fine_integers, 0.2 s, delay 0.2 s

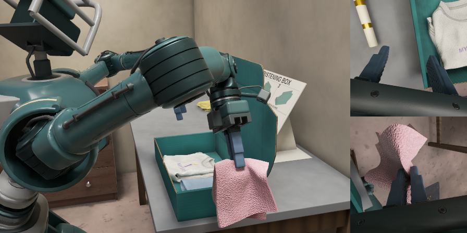R 420 -252 190, 0 -48 -88, 3 -88 48, 8. L 431 260 156, 21 -2 -98, -44 -89 -8, 60. Base. Camera 148 -862 497, 22 93 -29, 97 -24 -4
41989,-25245,18997,26403,329,-118,764,43137,25989,15588,-30090,7147,-3334,5984,0,0,0

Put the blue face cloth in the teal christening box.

42280,-23101,16482,25896,340,-161,423,45868,31623,12620,-30694,3381,-4557,5984,-2,7,0
